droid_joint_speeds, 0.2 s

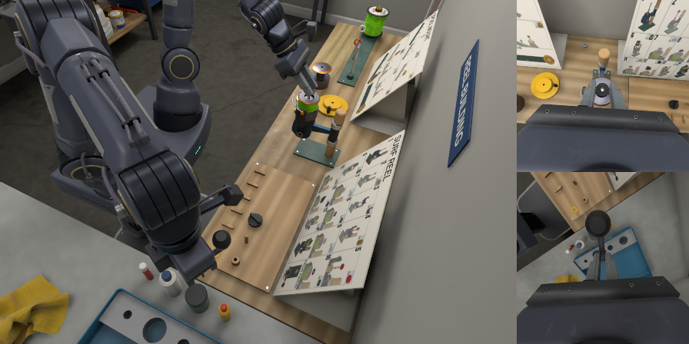R joints -43 29 -77 80 11 83 87, 448 -351 285, 0 1 -100, 89 -45 0, 9. L joints 40 -2 42 122 140 -24 27, 463 246 235, 64 -1 -77, -2 -100 0, 25. Torso joints 492. Base. Camera 624 -494 802, -24 57 -79, 91 41 2

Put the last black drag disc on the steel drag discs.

[0.00, 0.00, 0.00, 0.00, 0.00, 0.00, 0.00, 1.00, 0.01, 0.03, 0.00, 0.02, -0.09, 0.03, 0.08, 0.81, 0.000, 0.000, 0.000, 0.00]
